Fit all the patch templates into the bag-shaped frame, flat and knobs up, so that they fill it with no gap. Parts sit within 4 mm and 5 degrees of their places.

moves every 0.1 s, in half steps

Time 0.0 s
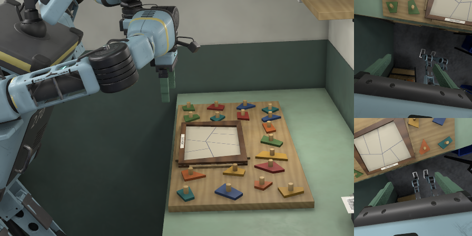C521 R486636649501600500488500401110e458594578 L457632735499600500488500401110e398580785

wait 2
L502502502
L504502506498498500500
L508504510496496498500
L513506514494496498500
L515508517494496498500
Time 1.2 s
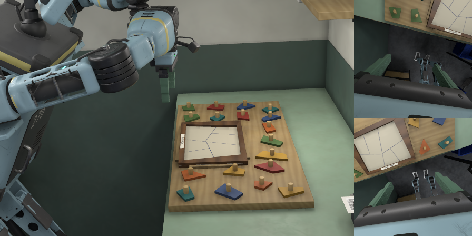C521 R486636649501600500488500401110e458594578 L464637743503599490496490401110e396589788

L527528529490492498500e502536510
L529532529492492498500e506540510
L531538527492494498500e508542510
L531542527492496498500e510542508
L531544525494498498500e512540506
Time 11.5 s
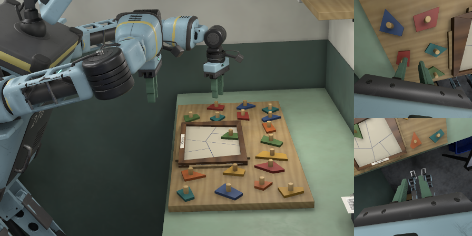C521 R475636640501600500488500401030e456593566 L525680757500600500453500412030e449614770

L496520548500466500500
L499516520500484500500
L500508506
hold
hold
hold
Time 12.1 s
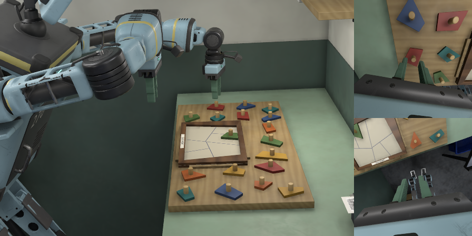C521 R475636640501600500488500401030e456593566 L525683764500600500468500405030e448616771

hold
L500508498
L500516496e504498498
L500528496
L500532498
L500530498
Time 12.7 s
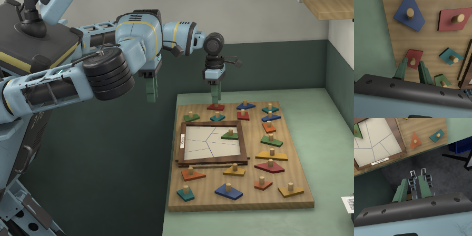C521 R475636640501600500488500401030e456594566 L525688763500600500467500405030e449617770

L500524500
L500514500
L500506500500500500482
hold
hold
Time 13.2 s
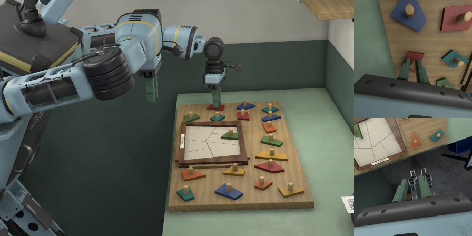C521 R475636640501600500488500401030e456594566 L525692763500600500467500405013e449618770

hold
L500498500500500500493
L500486500500500500493
L500472498500500500494
L500454490
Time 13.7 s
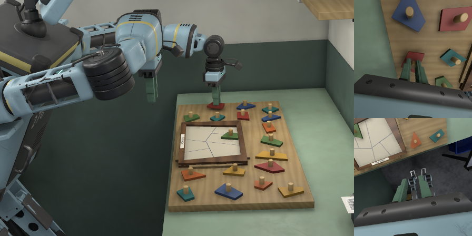C521 R475636640501600500488500401030e456594566 L525690763500600500467500405013e449617770

L501444474500498500500
L502454442500496500500
L505472412500494502500e515484483
L506488392500494502500e527486473
L508496382500492500500e533492467
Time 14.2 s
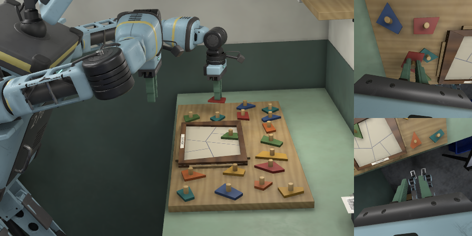C521 R475636640501600500488500401030e456593566 L526679745500600500471500404013e452612767

L507502380500492500500e538500459
L507500380498492500500e540498452
L507498380498492500500e542496446
L505500380500492500500e544502440
L505500380500494500500e540500436
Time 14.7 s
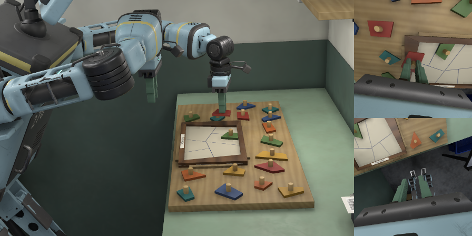C521 R475637640501600500488500401030e457594566 L527679712500600500479500402013e463612754

L507500380500494500500e541500426
L508500382498492500500e541502420
L508502384498492500500e535504419
L508502390500492500500e529504417
L504510404500494500500e523510423
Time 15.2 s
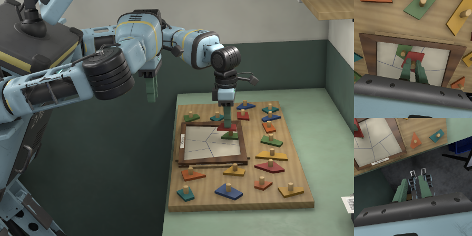C521 R475636640501600500488500401030e456594566 L529680680500600500486500401013e473613732

L504520434e514512445
L503526466500498498500
L502528488
L502520496
L500512500
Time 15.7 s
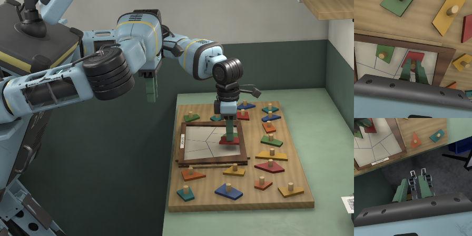C521 R475636640501600500488500401030e456594566 L529686670500600500488500401013e475616723

L500504500
hold
hold
hold
L500504502
L498508504
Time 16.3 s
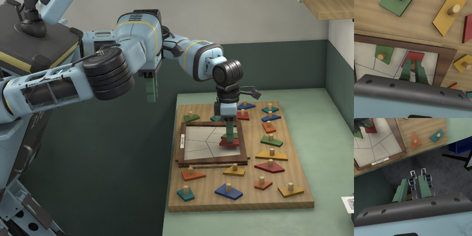C521 R475636640501600500488500401030e456594566 L529687670500600500488500401013e475617724

L500514504
L500516502
L500514500
L502510500
L502506500
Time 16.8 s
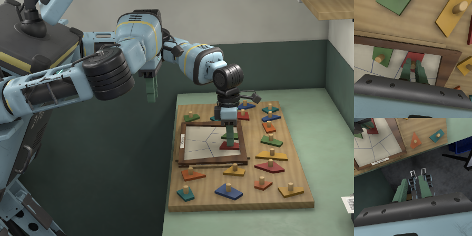C521 R475636640501600500488500401030e456594566 L530690670500600500488500401013e474619723

L500502500500500500510
L500502500500500500508
hold
hold
L500498498
L500488498
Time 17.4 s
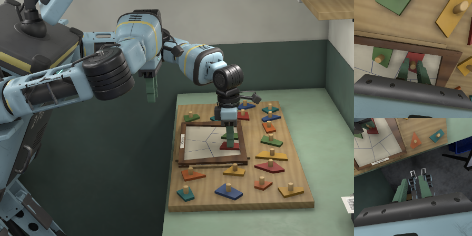C521 R475636640501600500488500401030e456594566 L530690670500600500488500401021e474619723

L498476502
L494460512
L489450524500500500509
L478460551e484472561
L467478579e473476585
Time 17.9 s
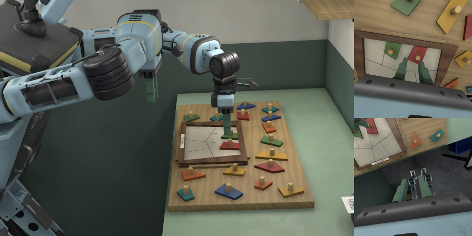C521 R475636640501600500488500401030e456594566 L527680676501600500488500401030e473613731

L458492600e462488602
L454498608e454492602
L452502610
L454498608
L452502608500500502500
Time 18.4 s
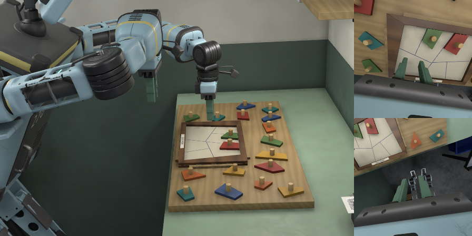C521 R475636640501600500488500401030e456593566 L516679702501600500488500401030e459611759

L452502610
L454504610e427500573
L456508606e428502563
L461512590e438504548
L469516571
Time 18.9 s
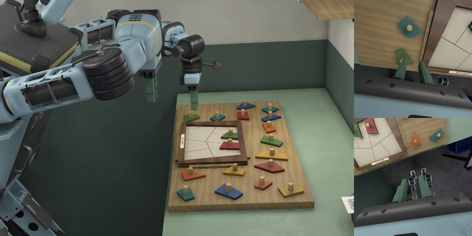C521 R475636640501600500488500401030e456594566 L503681733500600500488500401030e440612777

L482514543
L491514520
hold
hold
hold
